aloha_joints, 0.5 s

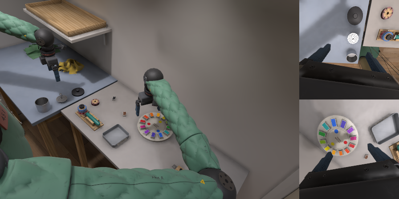R joints 65 27 -79 105 -112 94 -1, 697 23 142, 0 1 -100, -97 24 0, 110. L joints 73 101 -96 139 -106 73 -139, 398 502 184, 0 0 -100, 0 -100 0, 110. Torso joints 786. Camera 209 -487 853, 51 54 -67, 78 -61 10
[1.277, 1.757, -1.676, 2.431, -1.847, 1.275, -2.428, 1.00, 1.131, 0.469, -1.381, 1.824, -1.956, 1.638, -0.026, 1.00, 0.786]

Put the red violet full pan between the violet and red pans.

[1.277, 1.759, -1.675, 2.433, -1.847, 1.275, -2.428, 1.00, 1.172, 0.446, -1.377, 1.714, -1.931, 1.632, -0.165, 1.00, 0.786]
